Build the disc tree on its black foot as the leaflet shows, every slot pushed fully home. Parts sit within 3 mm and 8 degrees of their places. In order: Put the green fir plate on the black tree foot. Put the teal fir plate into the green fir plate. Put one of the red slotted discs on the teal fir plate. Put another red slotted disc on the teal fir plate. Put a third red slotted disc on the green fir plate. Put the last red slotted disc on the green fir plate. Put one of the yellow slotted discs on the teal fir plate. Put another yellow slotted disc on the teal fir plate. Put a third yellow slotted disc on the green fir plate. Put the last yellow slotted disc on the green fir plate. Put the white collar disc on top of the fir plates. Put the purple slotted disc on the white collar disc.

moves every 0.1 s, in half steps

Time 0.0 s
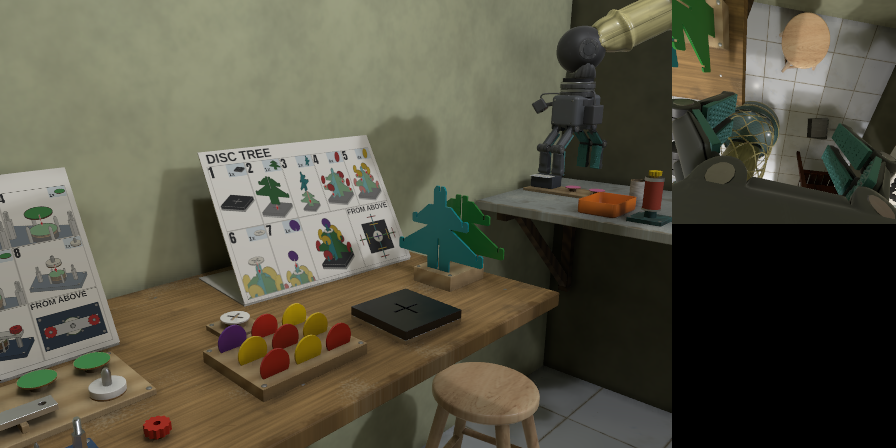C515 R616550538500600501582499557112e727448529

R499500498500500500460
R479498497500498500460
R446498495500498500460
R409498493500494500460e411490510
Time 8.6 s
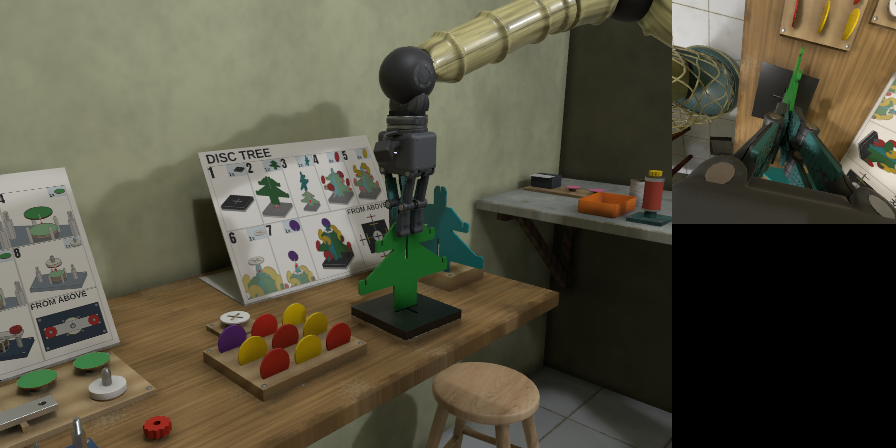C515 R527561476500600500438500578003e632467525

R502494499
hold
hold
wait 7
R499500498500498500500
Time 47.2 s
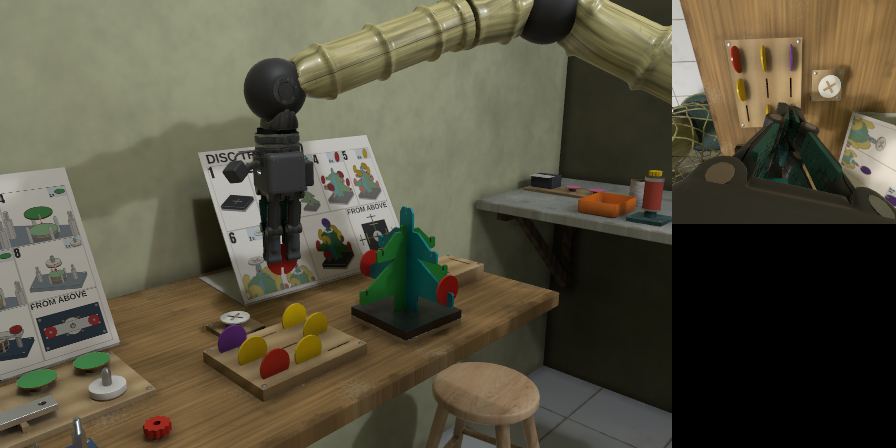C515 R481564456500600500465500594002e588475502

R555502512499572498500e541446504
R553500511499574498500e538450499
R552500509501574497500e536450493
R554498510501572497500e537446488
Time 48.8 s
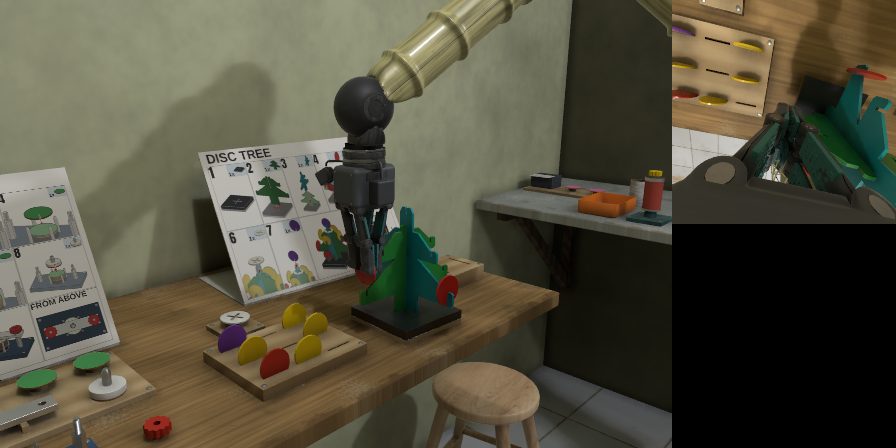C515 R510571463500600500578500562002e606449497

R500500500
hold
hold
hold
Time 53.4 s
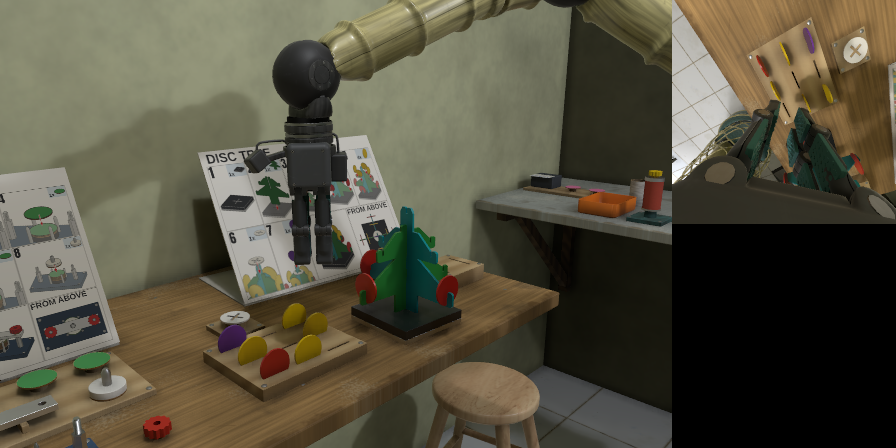C515 R490560440501600500493500600022e591465494

R455534446499430503500e447564485
R455548446499430503500e446572483
R454564449499430503500e444576477
R465586461500446500500e452574481
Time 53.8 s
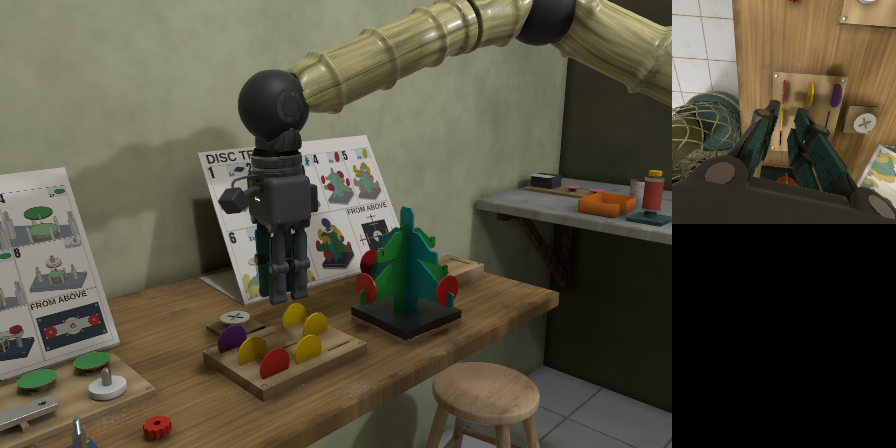C515 R481570429500600500444500583022e579480490

R481604479500468500500e463566491
R495598492499486503500e476552499
R500574500
R502542499
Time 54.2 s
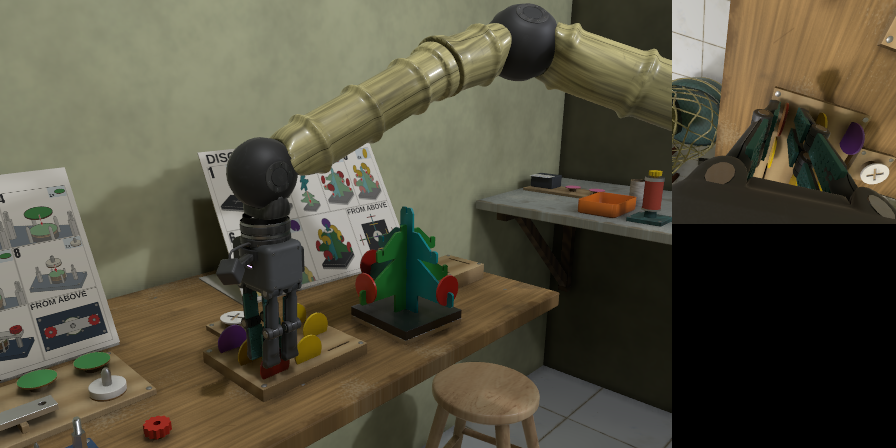C515 R478589426500600500432500573022e573492488

R502516499500500500500
hold
R501498502
hold
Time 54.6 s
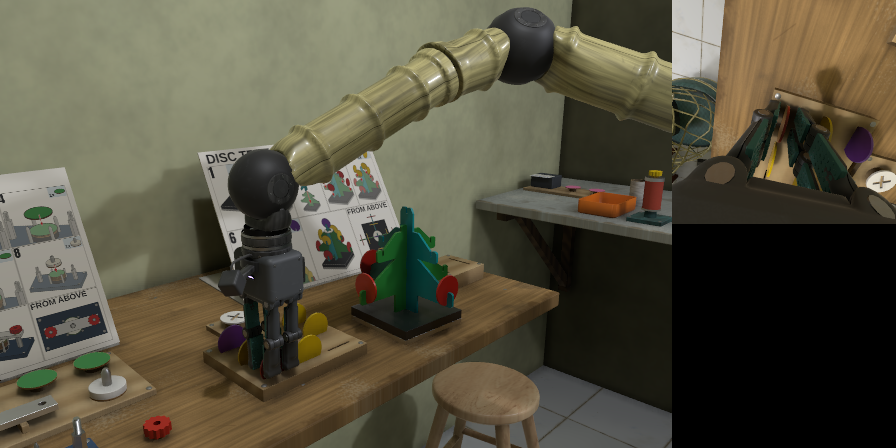C515 R478592425500600500432500573022e572493488

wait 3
R500498500
hold
hold
R502500499500500500478
hold
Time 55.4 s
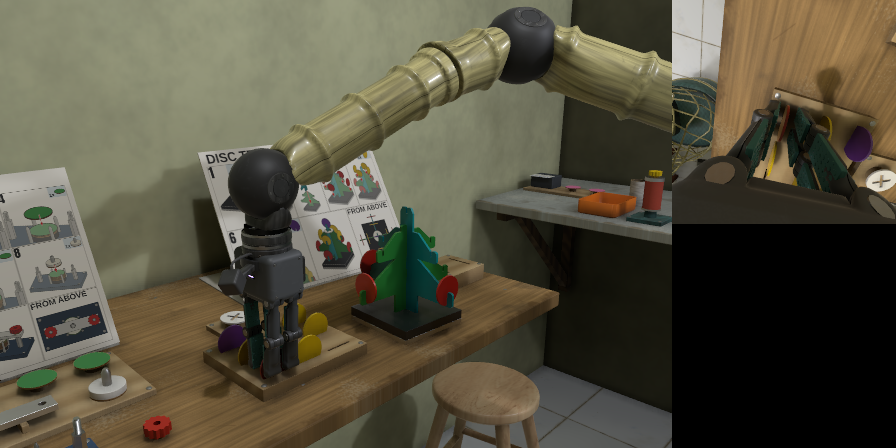C515 R478591425500600500432500573020e572492488

R500500500
hold
R500498500
R500476500
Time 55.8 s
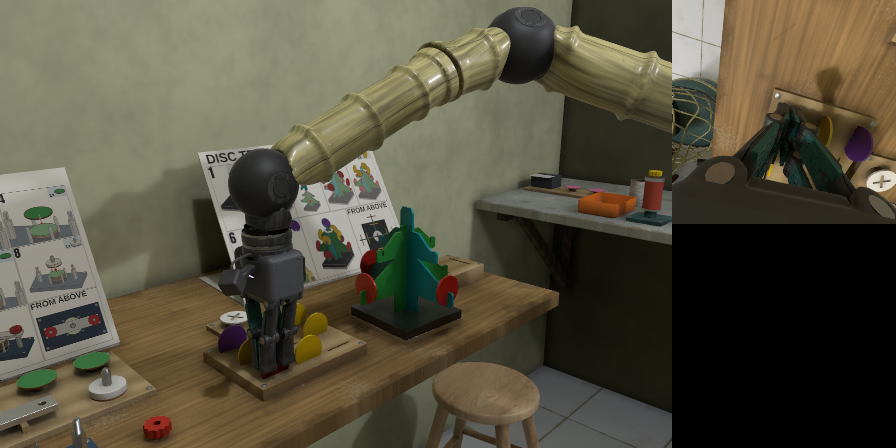C515 R478591425500600500432500573002e572492488

R500446500
R501412502e518460502
R504390502e524452504
R514380515500512500500e534438509
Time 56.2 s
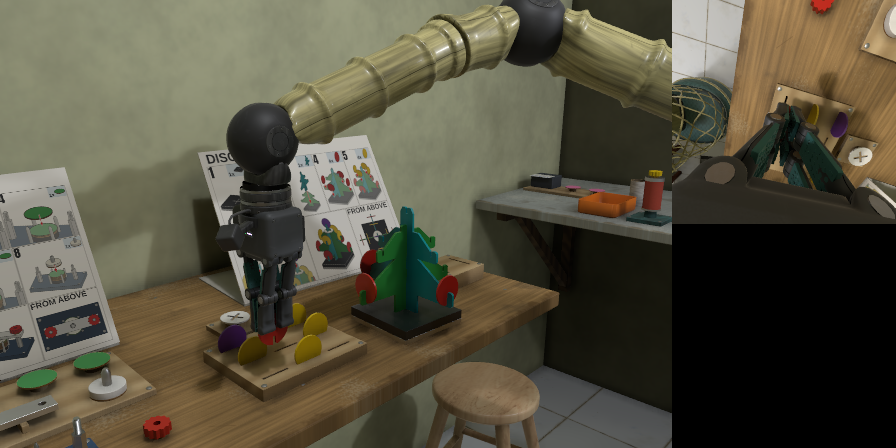C515 R478574426500600500432500573002e576484488

R527384527500526500500e547428517
R547398543500538500500e559426531
R564416561501546497500e572424544
R576440572499552498500e579428551
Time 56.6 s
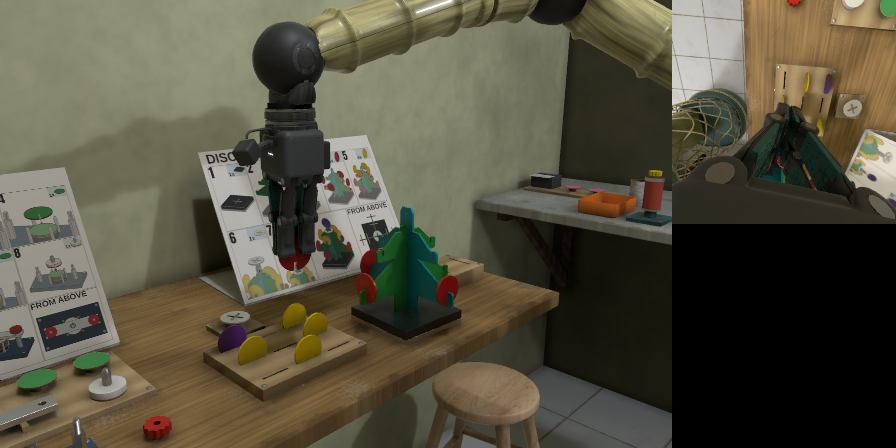C515 R488553435499600500453499588002e589468495

R584460581499558498500e587430556
R589474585501564497500e591434551
R591476588501566497500e594438546
R591478588501566497500e597442539
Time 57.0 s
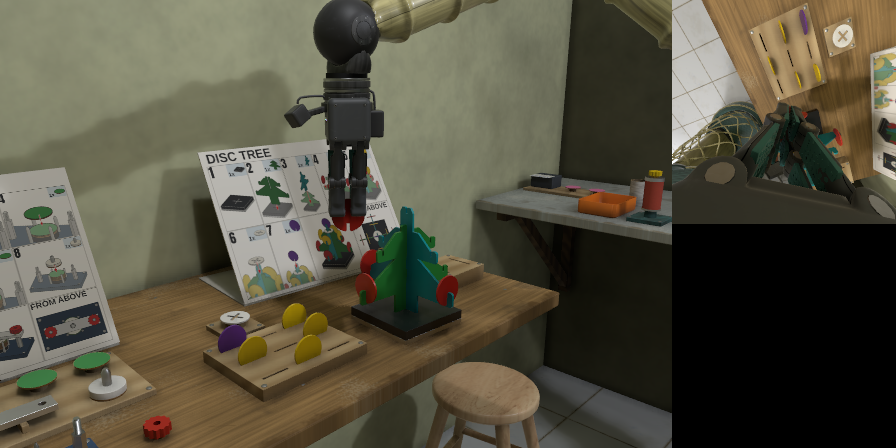C515 R506545452499600500497500600002e609453506

R590478587499568498500e600442532
R590480587499566498500e600446525
R590480587501564497500e601452523
R590490587501560497500e597460520
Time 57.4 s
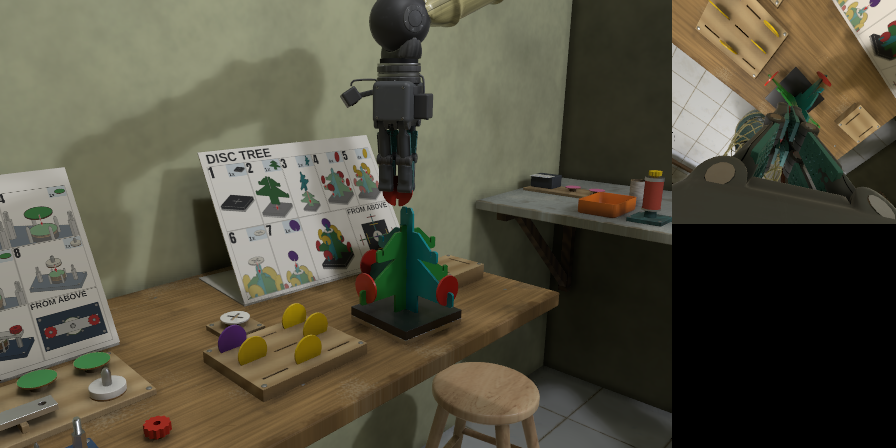C515 R525541471499600500544500590002e631442513

R590504587501556497500e591466519
R579538577501550497500e569480517
R564574561501544497500e536494515
R541602540501530497500e499508510
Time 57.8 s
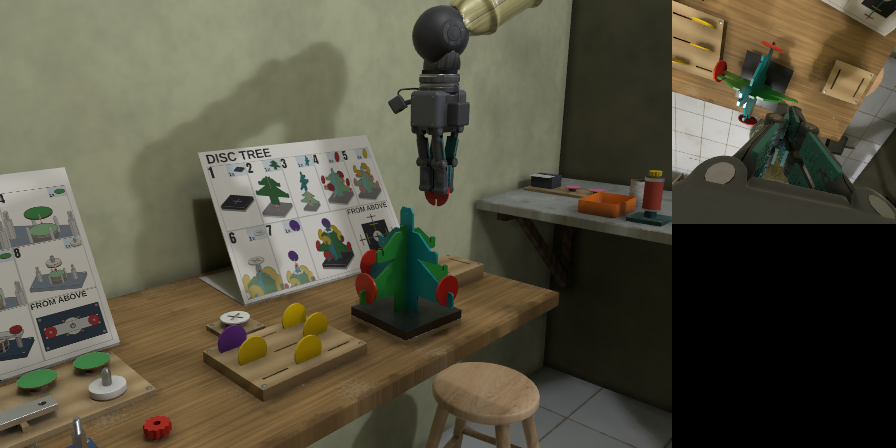C515 R542548487500600500574500568002e646437517

R520614520502514499500e469520508
R507600507
R501574502
R502542499
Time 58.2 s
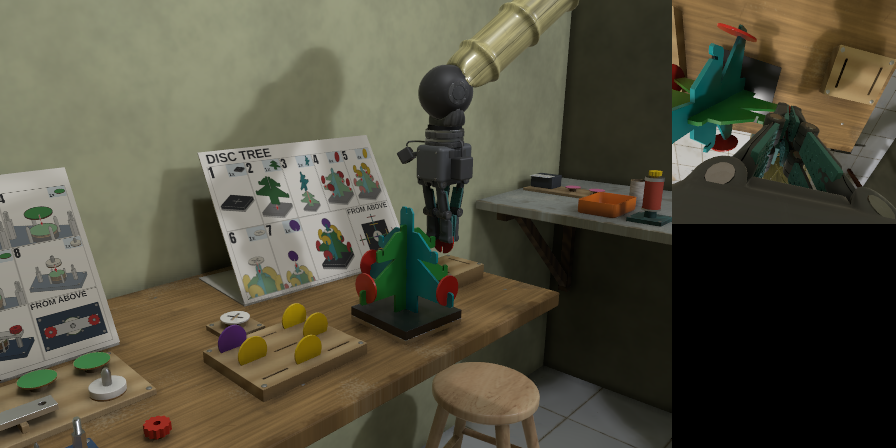C515 R545569490500600500578499563002e638441518

R502516499
hold
R499498498
hold
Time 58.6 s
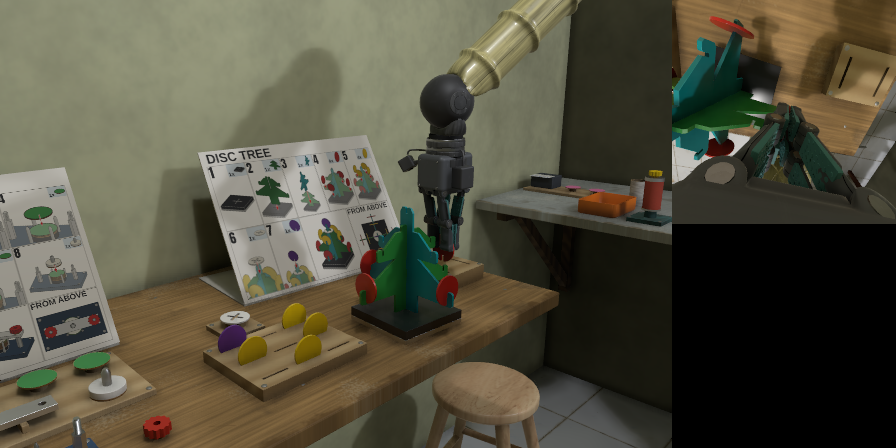C515 R545571490500600501578500563002e637442518

hold
hold
hold
R501500502
hold
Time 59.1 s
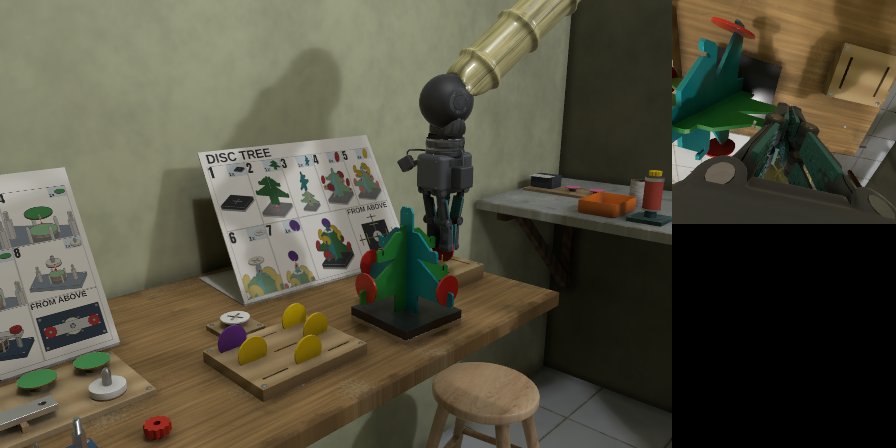C515 R545571490500600501578500563002e637442518

hold
hold
R500502500
R501506502
R503510501
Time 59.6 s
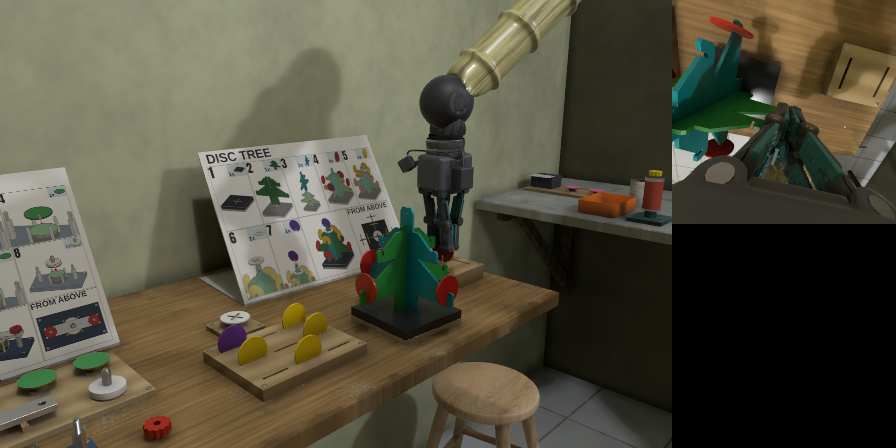C515 R545571491500600501578500563002e637442518

R503510501
R500510500500502500500
R500512500
R500512500
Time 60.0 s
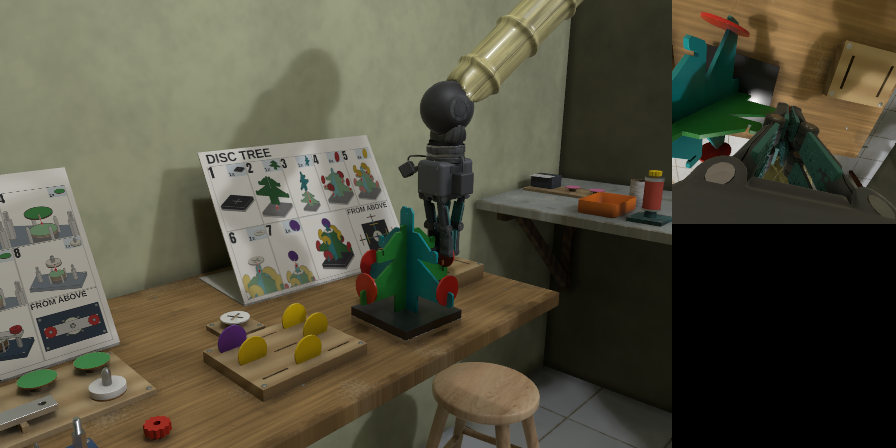C515 R545574491500600500578500562002e636442518

R499510498
R499510498e494508509
R500512500e494508509
R500512500e495506503
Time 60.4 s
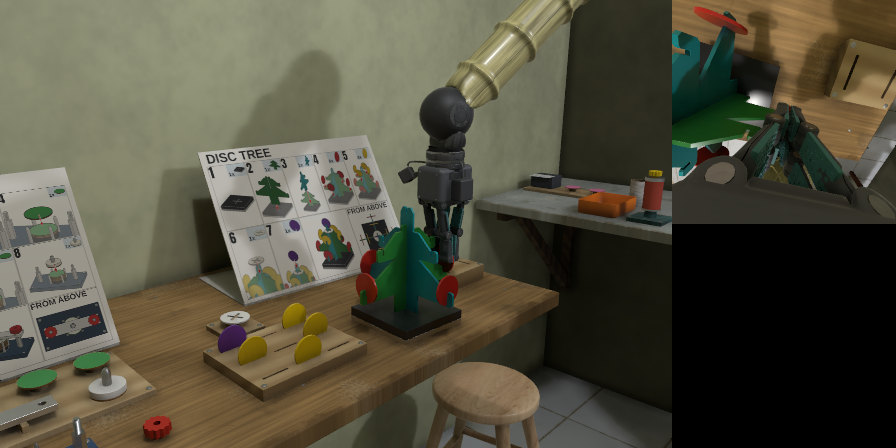C515 R545576491500600500578500562002e635444519

R502512499e494504502
R502512499e493504500
R500510500e494502499
R500506500e497502499
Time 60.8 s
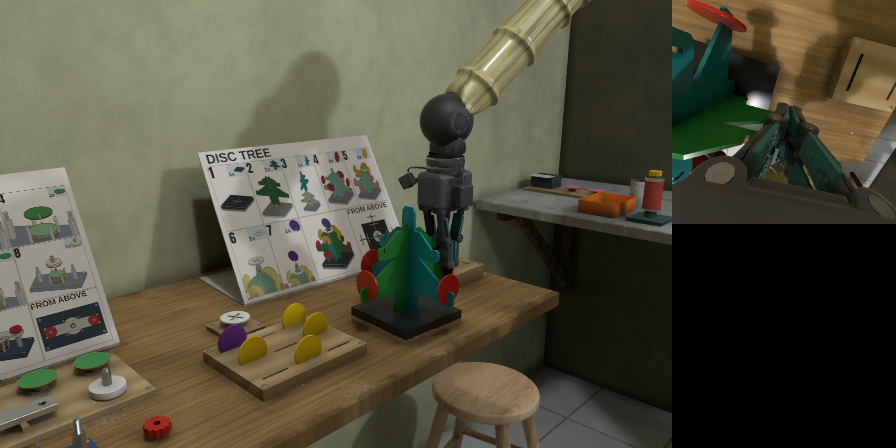C515 R545579491500600500578500562002e633444519

Re497500499
hold
hold
R500500500500500500516
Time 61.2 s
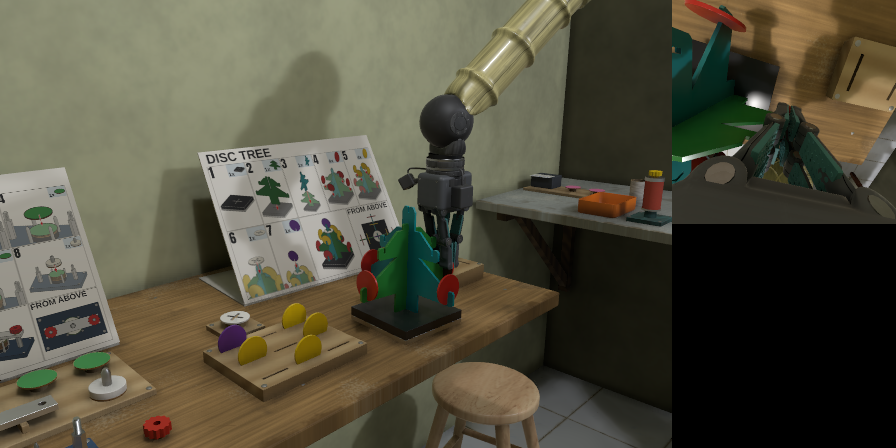C515 R545579491500600500578500562002e633444519

hold
hold
hold
R501492497
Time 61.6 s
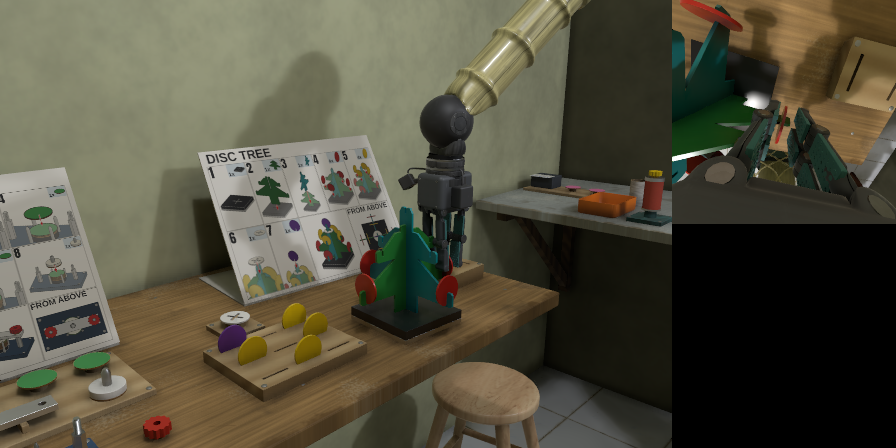C515 R545579491500600500578500562022e633444519

R500464500
R500430500
R499398498e553472497
R492382495500494500500e554474498
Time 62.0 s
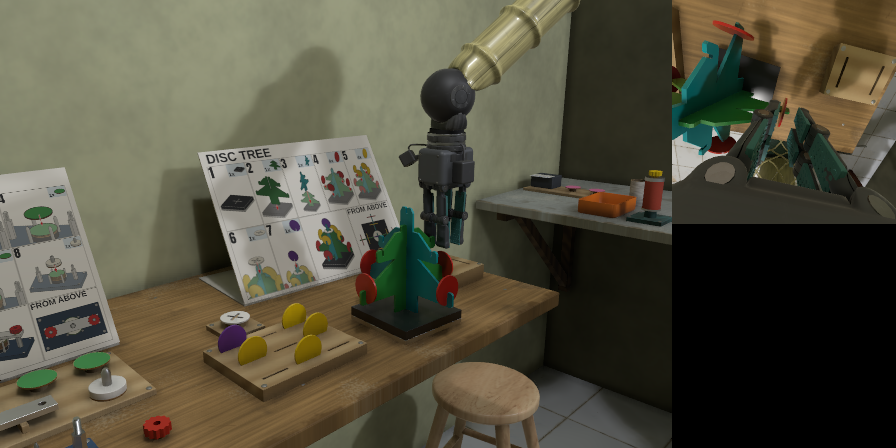C515 R545565490500600500578500562022e641440518

R472384483500476500500e531488499
R448402467499456498500e494504502
R422442451499440498500e449526502
R408478440500430500500e418542503
